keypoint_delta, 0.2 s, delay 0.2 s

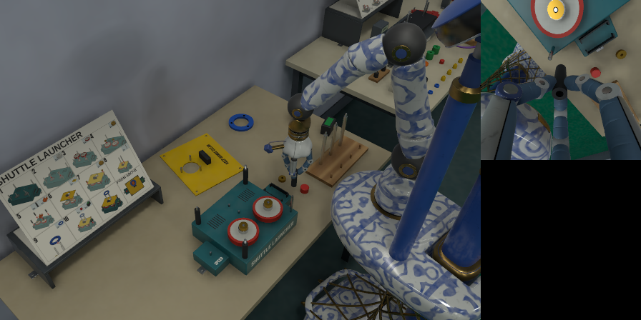R 171 1044 1013, 1 100 -3, 29 2 96, 12, tips 0 -15 146, 12 6 146, -12 6 146. Base. Camera 2022, 0 70 71, 100 0 0

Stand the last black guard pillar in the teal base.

R500511478501501510494501488t500512494i488490493m511491493 B500500500
